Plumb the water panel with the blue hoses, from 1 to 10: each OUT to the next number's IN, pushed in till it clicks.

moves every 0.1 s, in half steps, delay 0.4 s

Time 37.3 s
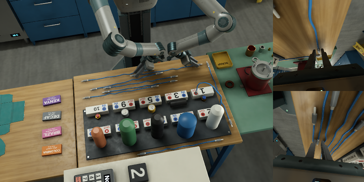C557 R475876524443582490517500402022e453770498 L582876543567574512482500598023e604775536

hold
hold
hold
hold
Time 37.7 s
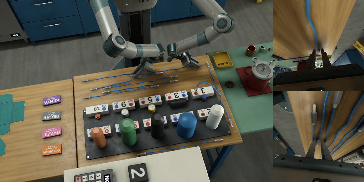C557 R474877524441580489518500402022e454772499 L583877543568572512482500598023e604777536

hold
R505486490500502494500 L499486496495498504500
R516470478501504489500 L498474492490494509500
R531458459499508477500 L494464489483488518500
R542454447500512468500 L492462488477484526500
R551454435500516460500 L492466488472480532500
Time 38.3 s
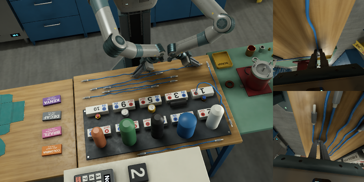C557 R474877523441580490518500402012e454772499 L583877543568572512482500598011e604777536

R558456427500516456500 L491468484471478534500
R567458420498518454500 L490470482469476535500
R571460414498518454500e431470487 L489470478469476535500
R577460412496518455500e444476491 L486470475469476535500
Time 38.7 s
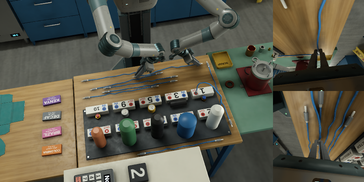C557 R479872517451587492513498401012e448767496 L583872541560580509476507597011e610772540

R583460410496516455500 L485470473467476536500
R586462409497516457500 L484470469467476536500
R588462409495516458500 L483468466467476536500
R593464409495516458500 L480468462469476535500e544482578
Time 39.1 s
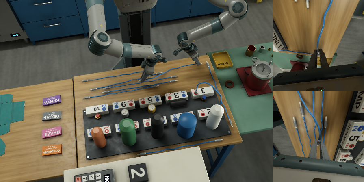C557 R489865504472596495502496400012e436760493 L581868538542591502461516591011e623765552

R595468411493516458500 L476468459469476535500
R598470414492516456500e498520501 L473468456469476535500
R601472415492516456500e501520502 L471466450467476536500
R604472418492514456500 L470466445468476538500
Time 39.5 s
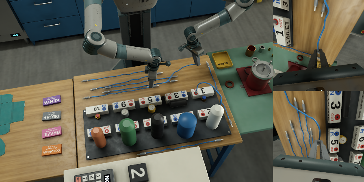C557 R503859489495600495492494401012e429758492 L579864533524597490446522581012e633762566

R607474421492514456500 L466466440468476538500
R610478425490514455500 L462468434469474535500
R613482426490516455500 L459468425469474535500
R614486430489516453500 L457470417469474535500
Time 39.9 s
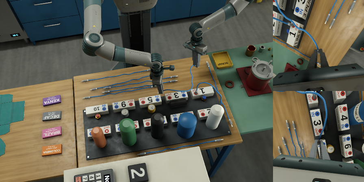C557 R519855475517598491481494402012e427760492 L575859526507597476431522569012e638760577

R613488434487514454500e540552512 L452474410469474535500
R613492440487514452500 L450478403469474533500e488530476
R613494445487514452500 L448482397468472531500
R605500454487514454500 L448488397469474529500
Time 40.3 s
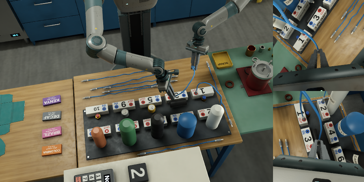C557 R536852462538591484472495404012e430766493 L569854515493592461418517555012e641762584

R596504459488512458500 L452494402473476528500
R590508467490510461500 L456502409476480523500
R583512471492508469500 L462508415481482519500
R572514477493506477500 L468514426485488513500
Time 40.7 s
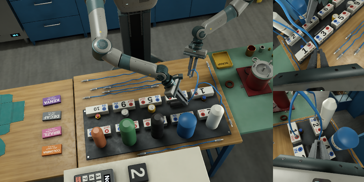C557 R554851451558578475464497407012e436774495 L562851499484582445409509540012e639766581

R562516482495504485500 L474518439490492507500
R546516487 L481518456495496504500e476522466
R533514491 L486514469
L492510482
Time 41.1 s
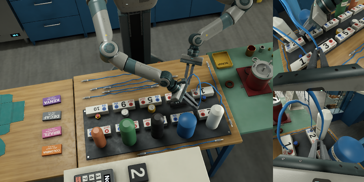C557 R568852445570563468459500409012e444785499 L555852484481572433404501528012e635775575

hold
hold
hold
hold
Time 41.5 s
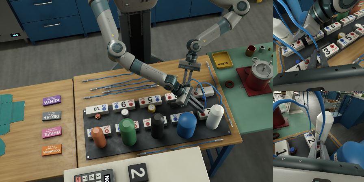C557 R576855442573560466458500409012e454789504 L552855477481570431403500526012e631780570

hold
R497496505
hold
R497496505
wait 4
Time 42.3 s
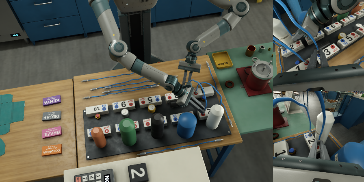C557 R577856442573559466457500410012e456789504 L552855476481570431403500526012e630780569

R496496508
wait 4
R496504506 L497506503
R496512506 L497514503
R496518508 L497518503
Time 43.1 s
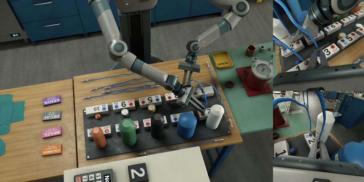C557 R577856442573559466457500409012e456789504 L552855476481570431403500526012e630780569

R497518505 L499518503
R497520505 L499520503
R495522504501500502500 L499522503
hold
R496508506
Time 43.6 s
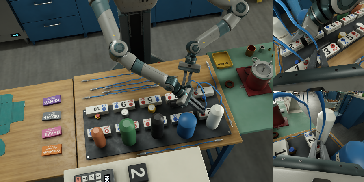C557 R577858442573559466458500409012e457790505 L552858476481570431403500526012e630782569

hold
hold
hold
R495512504 L499512503504500499500
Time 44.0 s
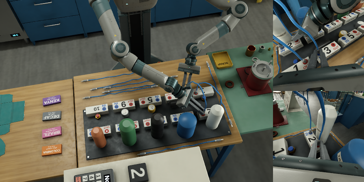C557 R577861442573559466458500409012e458792506 L552860476481569430403500526012e629784569

R495522504501500504500 L499520503
R493532504504502505500 L499530504506500498500
R493540504504502507500 L501536504506500500500
R492546502 L502540506508500499500
R490552503505500509500 L502548506510500499500e489508485
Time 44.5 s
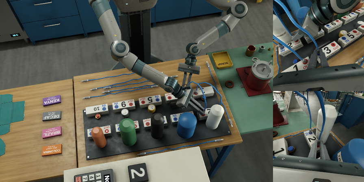C557 R577861442573559466458500409012e458793507 L552861476481569430403500526012e629784569

R490560503506500511500 L504554505512498498500e491506484
R489564504 L504552505
hold
R490554503 L504548507
